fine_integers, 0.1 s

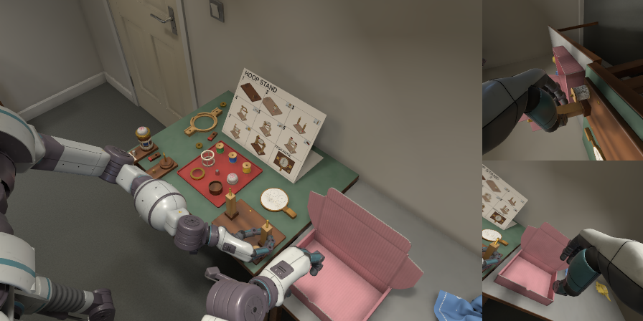R 664 -324 324, 34 3 -94, 88 34 33, 56, tips 21 20 153, 30 96 155, 6 96 154. L 693 -70 81, 87 30 -39, -34 94 -3, 19, tips 15 -37 152, 33 -76 155, 9 -77 154. Base. Camera 430 -628 1164, 22 62 -75, 93 -36 -3
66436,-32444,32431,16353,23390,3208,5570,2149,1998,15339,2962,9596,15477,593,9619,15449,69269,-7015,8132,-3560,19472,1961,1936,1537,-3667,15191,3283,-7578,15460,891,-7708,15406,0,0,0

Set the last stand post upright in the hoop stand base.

66663,-32467,32350,16359,23400,3193,5537,2154,2023,15339,2960,9615,15478,593,9570,15450,69468,-6774,7123,-3503,19600,2033,463,2405,-6525,14240,3149,-6024,14937,808,-6290,14802,1,0,0
